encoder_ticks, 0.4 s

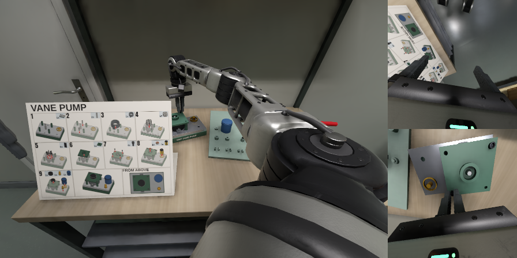R joints 87 53 -77 44 -98 97 -163, 523 -510 115, -1 1 -100, 44 90 0, 8. L joints 108 18 -76 90 -72 109 -103, 402 39 288, 0 0 -100, 0 100 0, 110. Torso joints 430. Base. Head -52 36. Camera 94 -69 438, 50 -64 -59, -79 -62 0
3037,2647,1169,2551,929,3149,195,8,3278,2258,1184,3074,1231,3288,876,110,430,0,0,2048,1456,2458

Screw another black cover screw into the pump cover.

3031,2649,1169,2553,930,3143,197,0,3278,2258,1184,3074,1231,3288,876,110,430,0,0,2048,1457,2458
